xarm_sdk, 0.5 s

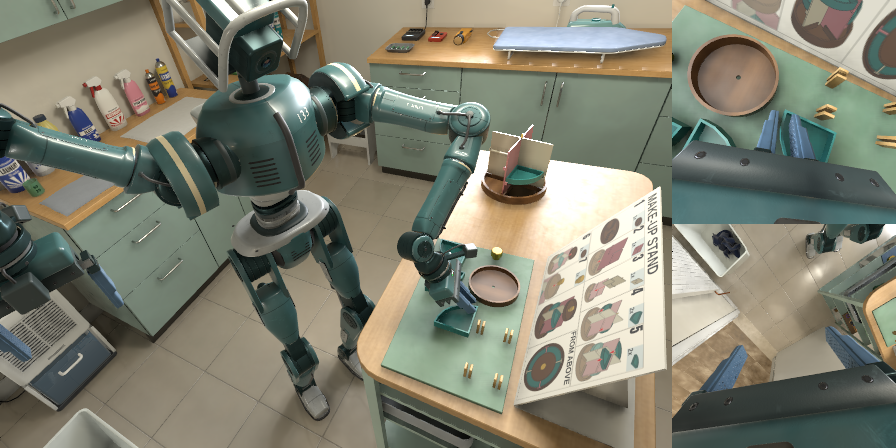R 321 -467 1273, 0 0 -100, 0 100 0, 110. L 505 174 893, 47 34 -81, 59 -81 0, 17. Base. Camera 822 -325 1667, -65 39 -65, 61 78 -14
right.set_servo_cartesian([321.0, -466.7, 1273.4, -180.0, 0.0, 180.0])
right.set_gripper_position(850)
left.set_servo_cartesian([504.6, 174.5, 892.8, 179.8, -35.7, 36.1])
left.set_gripper_position(128)
base.move(0.0, 0.0, 0.0)

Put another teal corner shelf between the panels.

right.set_servo_cartesian([321.2, -466.8, 1273.1, -180.0, 0.0, 180.0])
left.set_servo_cartesian([504.5, 174.5, 892.0, 179.8, -35.7, 36.1])
left.set_gripper_position(0)
